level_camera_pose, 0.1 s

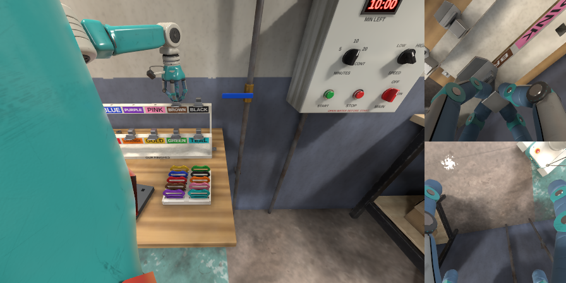R 503 -65 -1, 0 100 0, -58 0 82, 126, tips 0 -73 123, 72 0 123, 0 72 123, -72 0 123. L -146 224 628, -1 100 2, -100 -1 -2, 12, tips 0 13 122, 13 0 121, 0 -13 122, -14 0 122. Base. Head 55 35. Camera 455, 0 57 82, 100 0 0
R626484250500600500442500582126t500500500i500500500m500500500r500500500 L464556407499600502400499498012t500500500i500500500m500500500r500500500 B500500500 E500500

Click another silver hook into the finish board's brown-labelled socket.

L463556407499600501400499498000t500467472i459500458m499543454r542500456
